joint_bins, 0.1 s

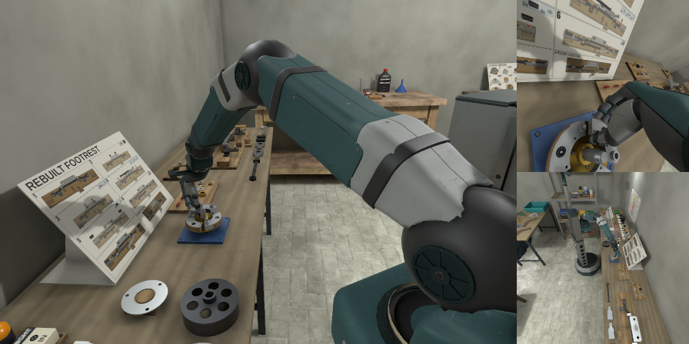R joints 80 60 68 22 2, 197 -692 63, 0 12 -99, 14 -98 -12, 21, tips 8 16 125, 21 51 123, 5 54 123. Torso joints 699. Base. Camera 320 126 508, -36 -85 -39, -91 40 -4

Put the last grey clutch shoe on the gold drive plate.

128 129 127 128 128 17 128 128 128 128 128 128 128 128 128 128 128 128 128
